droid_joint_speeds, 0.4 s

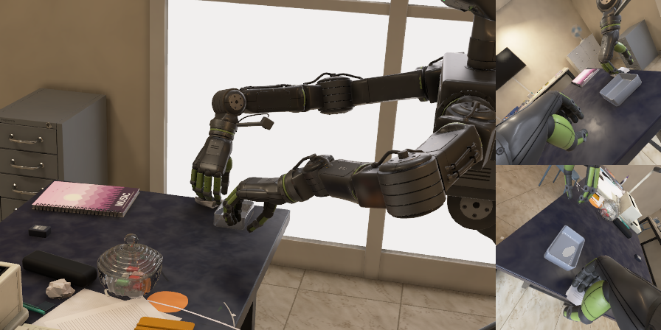R joints 74 9 -72 56 87 -69 -43, 570 20 16, 1 -12 -99, 12 99 -12, 33, tips 15 7 125, 21 57 125, 4 54 125, -12 59 121, -27 61 109. L joints 95 76 -117 133 14 -42 80, 456 240 64, 36 -9 -93, -90 23 -37, 19, tips 15 -30 124, 21 -64 125, 4 -64 126, -12 -64 121, -27 -66 109. Torso joints 288. Camera 130 1742 756, 20 -92 -35, -97 -23 4

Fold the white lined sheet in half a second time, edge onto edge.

[0.04, -0.23, 0.14, -0.58, 0.26, -0.23, -0.25, 0.63, 0.000, 0.000, 0.000, 0.000, 0.000, 0.000, 0.000, 0.000, 0.000, 0.000, 0.000, 0.000, 0.000, 0.000, 0.000, 0.00, 0.00, 0.00, 0.00, 0.00, 0.00, 0.00, 0.80, 0.000, 0.000, 0.000, 0.000, 0.000, 0.000, 0.000, 0.000, 0.000, 0.000, 0.000, 0.000, 0.000, 0.000, 0.000, 0.000]
